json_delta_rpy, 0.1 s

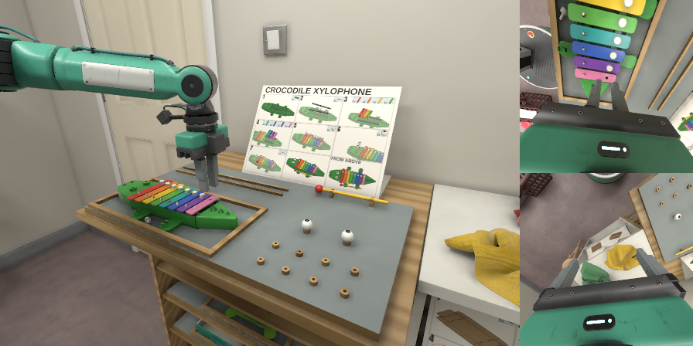R 577 -154 281, 0 0 -100, 10 100 0, 110. L 479 404 93, 0 0 -100, 96 30 0, 20. Base. Camera 197 -109 336, 60 72 -36, 76 -65 -4

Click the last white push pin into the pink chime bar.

{}
